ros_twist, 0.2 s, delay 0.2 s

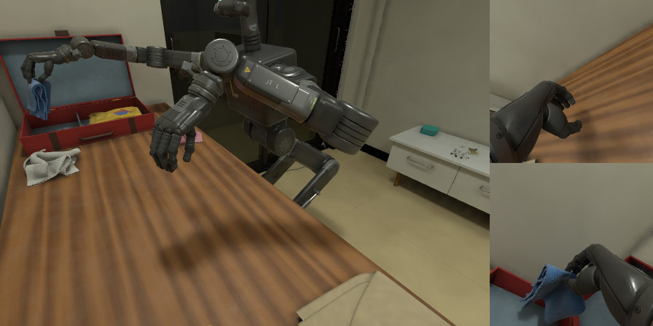R 771 -431 231, 56 0 -83, 83 0 56, 6, tips 14 35 124, 21 56 126, 3 56 126, -13 49 122, -27 50 110. L 511 374 192, 10 2 -99, -98 -19 -10, 36, tips 15 -21 124, 21 -72 125, 4 -72 125, -12 -73 122, -27 -75 109. Base. Camera 655 866 471, -47 -72 -51, -84 54 0

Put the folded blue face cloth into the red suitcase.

right_twist: {linear: {x: 0.061, y: -0.060, z: -0.076}, angular: {x: -0.02, y: -0.14, z: 0.01}}
right_gripper: {position: 0.000}
right_thumb: {thumb_x: 0.000, thumb_y: 0.000, thumb_z: 0.000}
right_index: {index_x: 0.000, index_y: 0.000, index_z: 0.000}
right_middle: {middle_x: 0.000, middle_y: 0.000, middle_z: 0.000}
right_ring: {ring_x: 0.000, ring_y: 0.000, ring_z: 0.000}
right_little: {little_x: 0.000, little_y: 0.000, little_z: 0.000}
left_twist: {linear: {x: 0.000, y: 0.000, z: 0.000}, angular: {x: 0.00, y: 0.00, z: 0.00}}
left_gripper: {position: 0.036}
left_thumb: {thumb_x: 0.000, thumb_y: 0.000, thumb_z: 0.000}
left_index: {index_x: 0.000, index_y: 0.000, index_z: 0.000}
left_middle: {middle_x: 0.000, middle_y: 0.000, middle_z: 0.000}
left_ring: {ring_x: 0.000, ring_y: 0.000, ring_z: 0.000}
left_little: {little_x: 0.000, little_y: 0.000, little_z: 0.000}
cmd_vel: {linear: {x: 0.000, y: 0.000}, angular: {z: 0.00}}
